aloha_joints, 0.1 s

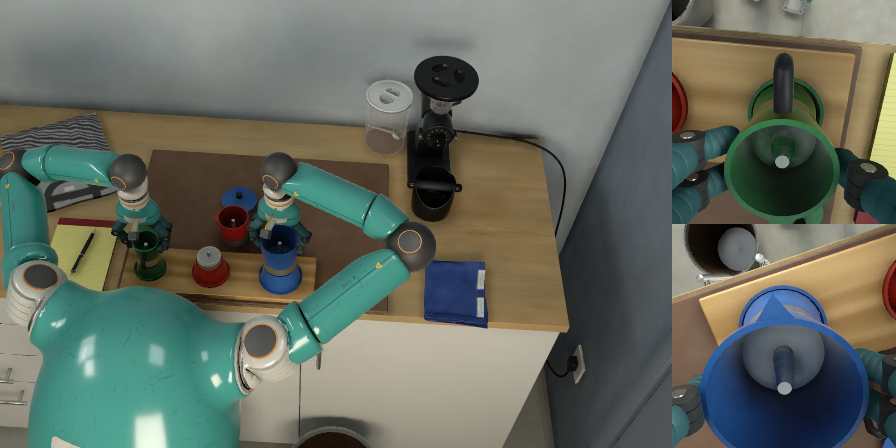R joints 133 77 -78 124 -63 92 170, 390 -160 153, 1 1 -100, 6 100 1, 75, tips 0 -47 145, 12 45 146, -12 45 146. L joints 103 60 -41 135 -70 109 -155, 333 132 117, 0 0 -100, -23 97 0, 49, tips 0 33 145, 12 -33 146, -12 -32 146. Torso joints 381. Base. Camera -628 -481 1551, 61 12 -78, 24 -97 4
[1.791, 1.051, -0.709, 2.354, -1.217, 1.911, -2.711, 0.39, 0.000, 0.033, 0.145, 0.012, -0.033, 0.146, -0.012, -0.032, 0.146, 2.324, 1.342, -1.359, 2.163, -1.104, 1.597, 2.971, 0.59, 0.000, -0.047, 0.145, 0.012, 0.045, 0.146, -0.012, 0.045, 0.146, 0.381, 0.000, 0.000, 0.000]

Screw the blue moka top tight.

[1.769, 1.034, -0.700, 2.352, -1.229, 1.925, -2.838, 0.27, 0.000, 0.002, 0.134, 0.012, -0.008, 0.140, -0.012, -0.008, 0.140, 2.600, 1.338, -1.713, 2.168, -1.052, 1.439, 3.032, 0.47, 0.000, -0.012, 0.138, 0.012, 0.018, 0.142, -0.012, 0.019, 0.142, 0.381, 0.000, 0.000, 0.000]
